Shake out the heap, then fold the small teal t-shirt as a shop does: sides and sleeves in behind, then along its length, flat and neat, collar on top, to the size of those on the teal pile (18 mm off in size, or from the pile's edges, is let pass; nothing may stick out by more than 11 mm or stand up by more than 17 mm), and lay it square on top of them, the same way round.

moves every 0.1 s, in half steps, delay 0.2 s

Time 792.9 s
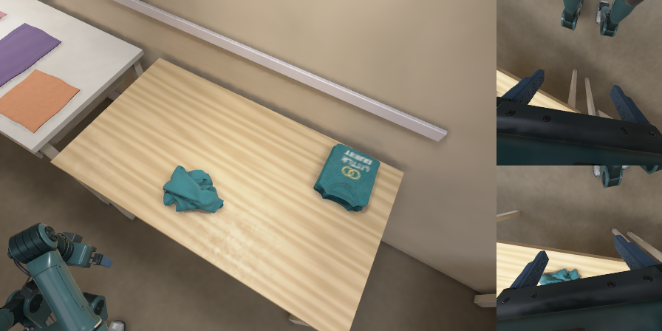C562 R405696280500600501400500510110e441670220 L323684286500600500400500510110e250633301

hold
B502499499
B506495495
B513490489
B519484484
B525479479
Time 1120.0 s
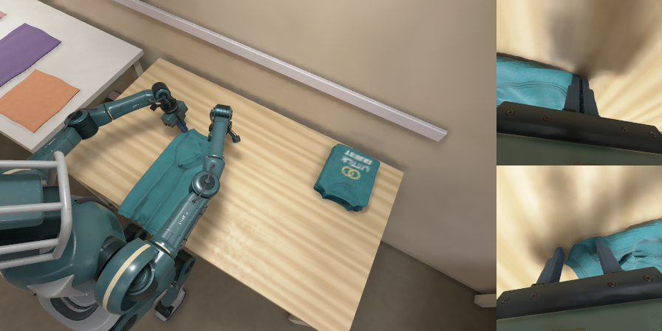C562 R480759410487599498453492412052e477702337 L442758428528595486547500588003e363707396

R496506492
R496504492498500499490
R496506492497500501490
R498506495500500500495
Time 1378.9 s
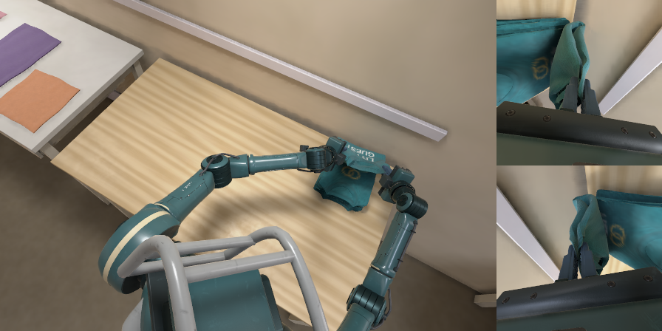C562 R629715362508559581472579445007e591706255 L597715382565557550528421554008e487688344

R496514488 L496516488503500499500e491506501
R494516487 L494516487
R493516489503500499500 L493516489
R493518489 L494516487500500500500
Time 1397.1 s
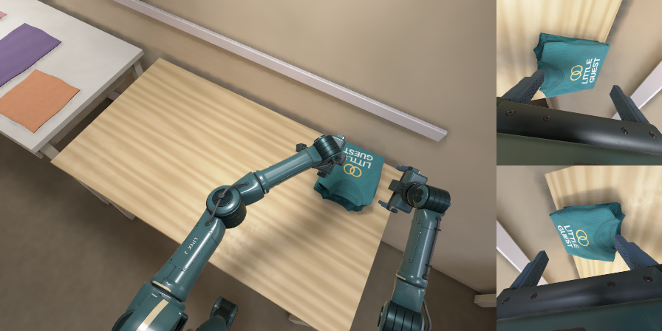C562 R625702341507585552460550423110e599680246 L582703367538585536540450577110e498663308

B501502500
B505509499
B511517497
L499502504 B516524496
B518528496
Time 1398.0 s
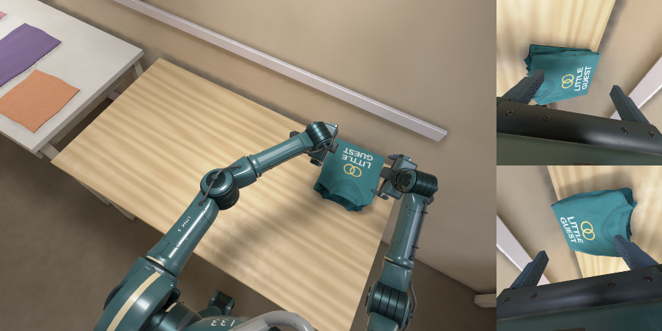C562 R620702354508585552459550424110e591680260 L577703380538585535541450576110e491663324

B505505499
B511509498
B522517496
B530523495
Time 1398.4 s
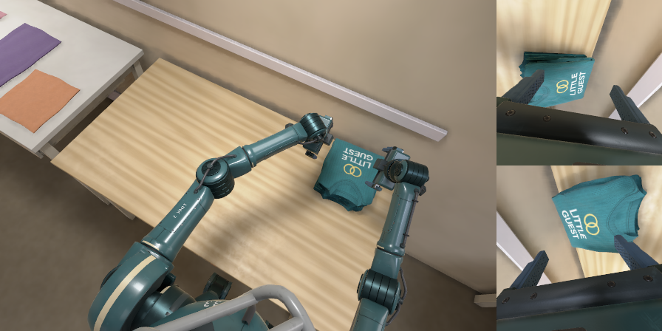C562 R618701358508585552459550424110e590680265 L575703384539585535541450576110e490663329

B531525495
B526522496
B517514498
hold
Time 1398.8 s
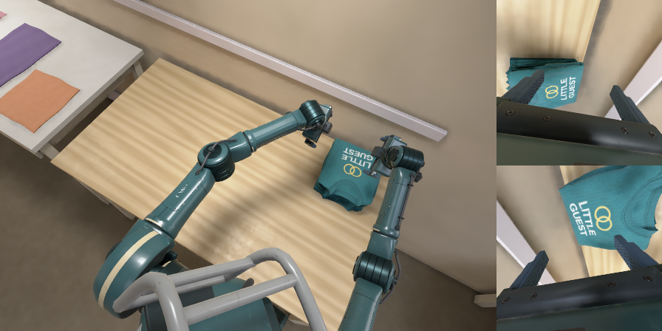C562 R618702372509585552458550424110e588680279 L575703399539586534542450576110e489663344

hold
hold
hold
hold
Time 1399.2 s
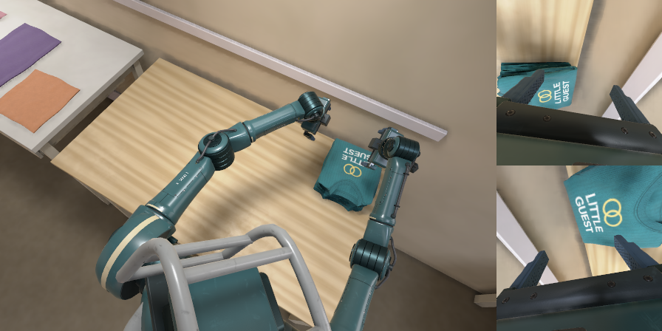C562 R618702375509585552458550425110e588680281 L575703402539585534543450576110e489663346

hold
hold
hold
R500508500e500508500 L500508500e500508500
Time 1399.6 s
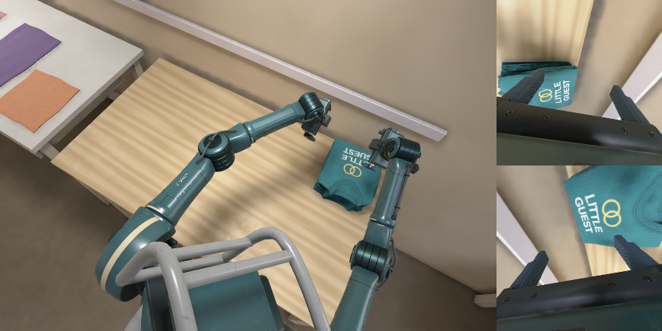C562 R618702375509585552458550425110e588680281 L575703402539585534543450576110e489663346

R500524500e500524500 L500524500e500524500
R500540500e500538500 L500540500e500538500
R500548500e500544500 L500548500e500544500
R500546500e500542500 L500546500e500542500
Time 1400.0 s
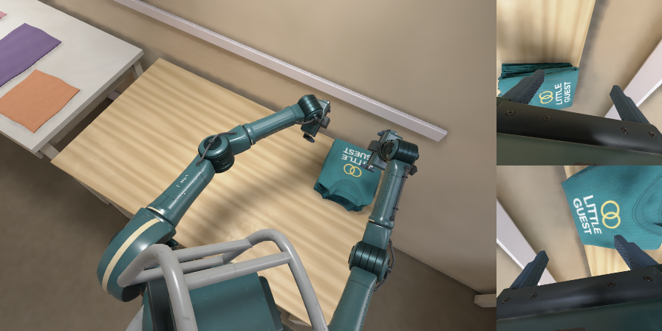C562 R618706375509585552458550425110e588685281 L575708402539585534543450576110e489667346

R500536500e500538500 L500536500e500536500
R500522500e501526503 L500520500e500526500
R500506500
hold
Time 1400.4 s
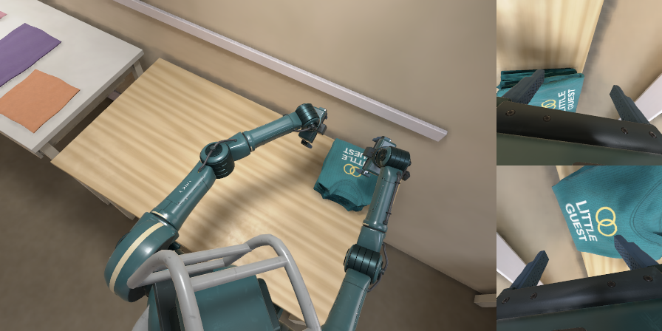C562 R618714375509585552458550425110e588692281 L575716402539585534543450576110e489675346

hold
hold
R504502499500500500460 L502502501500500500460
R520502490503500499460 L505504498501500496460
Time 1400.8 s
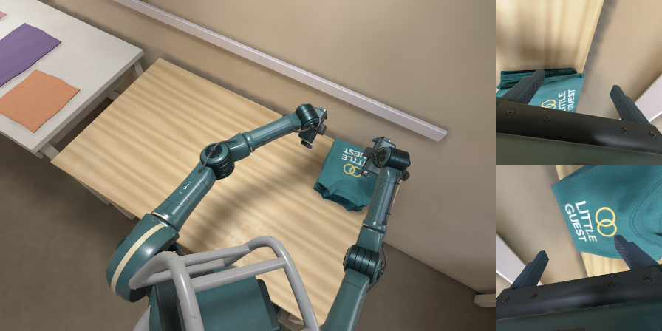C562 R618714375509585552458550425110e588692281 L575715402539585534543450576110e489675346

R536504481503500497460 L508506494505500493460
R547506476504500495460 L508508494505502493460
R547506476504500495460 L509508493505502493460
R547504476506498496460 L511508493505500493460
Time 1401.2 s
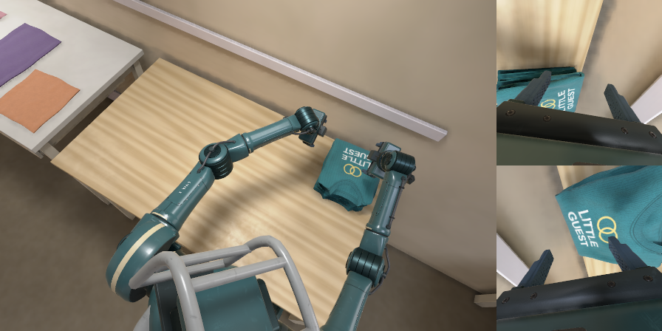C562 R624715372511584553459553426083e591694278 L577716401542583536541447574080e487677347

R547506476506498496460 L511508493505500493460
R547506476506500496465 L510506495505502493468
R547504476504500495500 L508508494505502493500
R547504476503500497500 L509508493506502494500
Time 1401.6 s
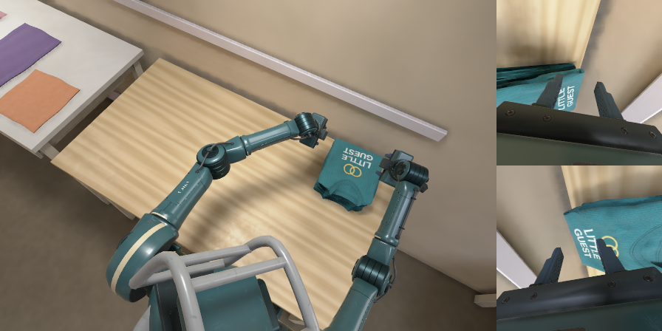C562 R634716367513581557461557427047e596697273 L579718400547580538539442572044e485679348

R547506476505500498500 L511508493506502494500
R547506474506500496500 L511508493505502491500
R544508477504500495470 L510508495505500493470
R528518487 L506518496
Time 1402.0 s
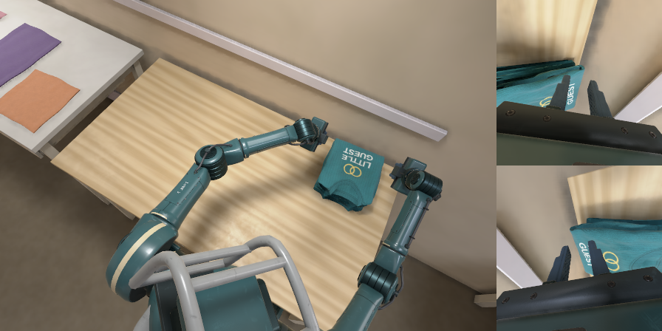C562 R644717362515579560463560429030e599698268 L581720399552575541536437569030e483682349

R512532496 L505526498501500498500
R505538498 L503532499
R503540497 L503532499
R503538497 L503534499
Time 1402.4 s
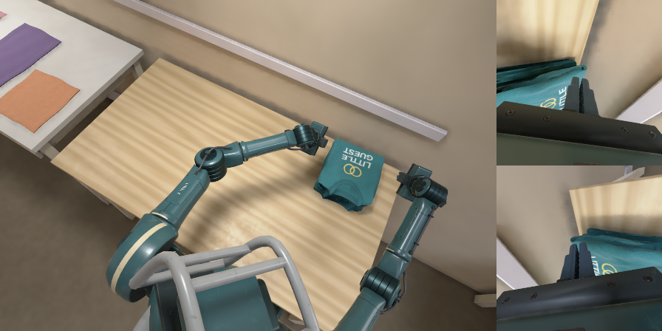C562 R648722360516578560464561430000e600699267 L582724398553574542535436568000e483684348

R503538497 L503532499
R503538499 L503532499
R503536499 L503532497
R500532500 L505526498
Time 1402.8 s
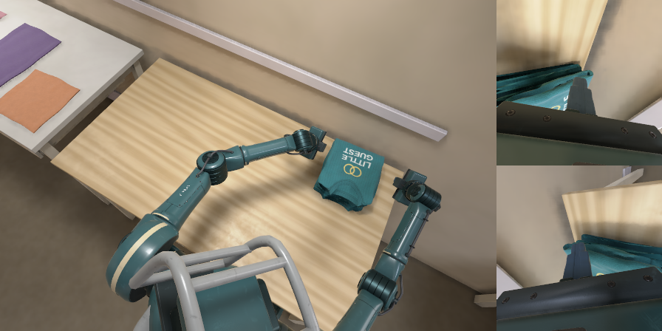C562 R649731359516578560464561430000e599703265 L583732398553574542535436568000e484688346

R497528501 L504522499
R495526502 L503522499
R495524502 L503522499
R495524502 L503520497
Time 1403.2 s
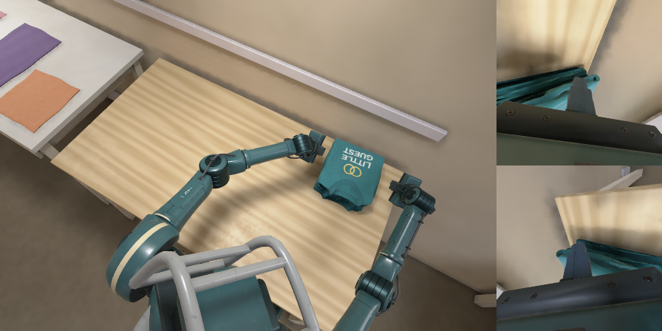C562 R649737360515578560464561430000e598705265 L584737397553574542535436568000e486690345

R497524501 L503520497
R497524501 L503522499
R496524501 L503522499
R495524502 L503520497
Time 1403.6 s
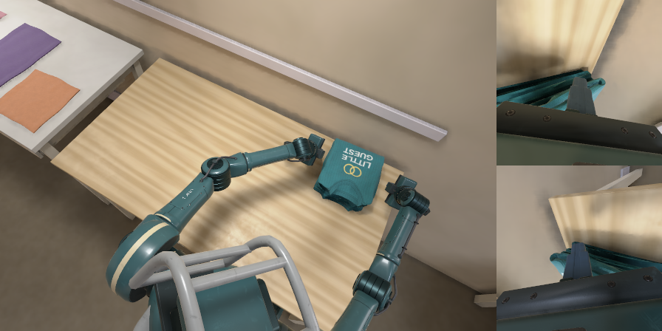C562 R648742360515578560464561430000e597706265 L584741397553574542535436568000e487692344

R497522503 L503518499
R497514501 L503512499
hold
hold
